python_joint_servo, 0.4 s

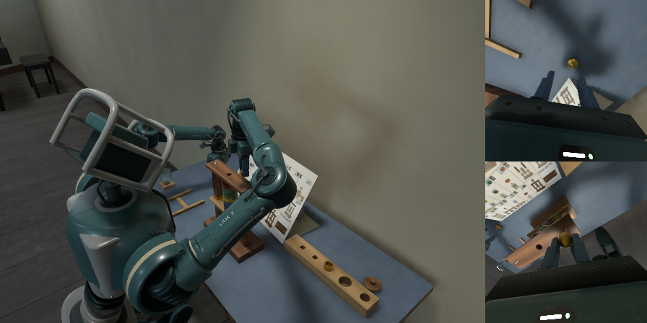R joints 123 13 -91 80 -59 102 -88, 424 -10 364, 0 0 -100, -37 -93 0, 26. L joints 99 44 -115 62 -75 78 -62, 569 377 95, -1 0 -100, 97 23 -1, 45. Torso joints 282. Base. Camera -98 -717 924, 51 69 -51, 80 -60 -3
right.servo_j([2.142, 0.224, -1.583, 1.396, -1.038, 1.772, -1.539])
right.gripper.move(0.026)
left.servo_j([1.727, 0.775, -2.000, 1.084, -1.313, 1.358, -1.083])
left.gripper.move(0.045)
torso.move(0.282)
base.move(0.000, 0.000, 0.000)

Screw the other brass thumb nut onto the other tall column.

right.gripper.move(0.000)
left.servo_j([1.633, 0.727, -1.989, 0.956, -1.308, 1.297, -1.139])
